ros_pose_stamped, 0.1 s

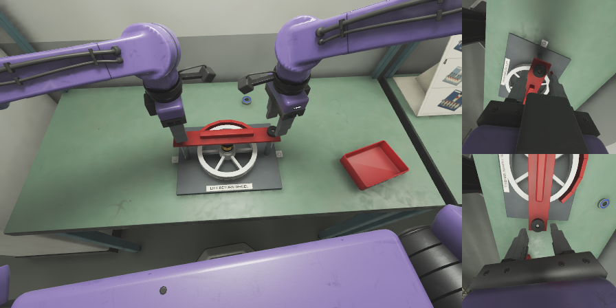R 422 -174 164, 0 1 -100, 99 15 0, 46. L 441 65 164, 0 0 -100, 99 10 0, 46. Base. Head -9 61. Camera 115 -10 596, 48 -8 -87, -16 -99 0
right_pose: {position: {x: 0.4216, y: -0.1739, z: 0.1639}, orientation: {x: -0.652, y: -0.759, z: -0.003, w: 0.002}}
right_gripper: {position: 0.0462}
left_pose: {position: {x: 0.4414, y: 0.0648, z: 0.1643}, orientation: {x: 0.670, y: 0.743, z: 0.002, w: 0.002}}
left_gripper: {position: 0.0459}
base: {forward: 0.0000, left: 0.0000, turn_left: 0.000}
head: {pan: -0.158, tilt: 1.065}

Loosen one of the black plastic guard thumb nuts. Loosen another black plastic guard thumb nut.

right_pose: {position: {x: 0.4206, y: -0.1716, z: 0.1538}, orientation: {x: -0.684, y: -0.729, z: 0.001, w: -0.001}}
left_pose: {position: {x: 0.4418, y: 0.0662, z: 0.1537}, orientation: {x: 0.669, y: 0.744, z: 0.001, w: 0.001}}
